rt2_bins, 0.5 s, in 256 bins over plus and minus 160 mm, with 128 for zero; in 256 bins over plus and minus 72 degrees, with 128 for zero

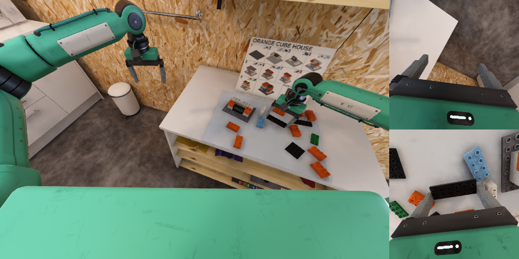R 552 -420 58, 0 0 -100, 67 74 0, 95. L 620 198 236, 0 0 -100, 0 100 0, 110. Base. Camera 126 -1 574, 57 1 -82, 1 -100 0

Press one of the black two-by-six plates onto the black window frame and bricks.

0 167 197 146 128 128 59 58 128 128 128 128 128 128 0 128 128 128
